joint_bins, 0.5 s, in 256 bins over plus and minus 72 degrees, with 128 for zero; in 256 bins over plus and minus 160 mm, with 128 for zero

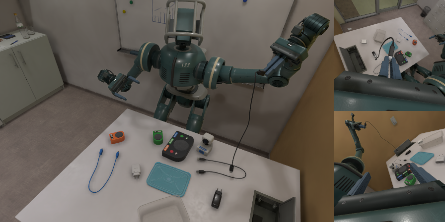R joints 3 35 18 130 -61 78 -18, 333 -166 275, 14 99 -8, 89 -16 -42, 110. L joints -27 105 92 74 -61 114 -18, 338 450 555, 54 -45 -71, -64 -77 0, 6. Torso joints 241. Base. Camera 1086 403 907, -70 -32 -64, -44 90 3

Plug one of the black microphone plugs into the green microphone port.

128 128 128 128 128 128 128 255 128 128 128 128 128 128 128 0 128 128 128 128
